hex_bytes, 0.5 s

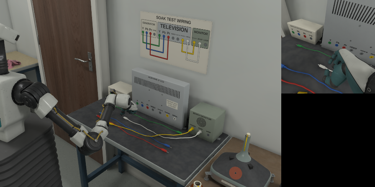R -94 858 1451, -30 91 30, 65 -4 76, 10, tips 18 29 106, 17 65 108, 6 43 74, -10 40 66, -21 39 60. Base. Camera 1703, 0 44 90, 100 0 0

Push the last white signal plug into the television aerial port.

7A1900944800800800E60800800800800800800800800800800800800800800800800800800
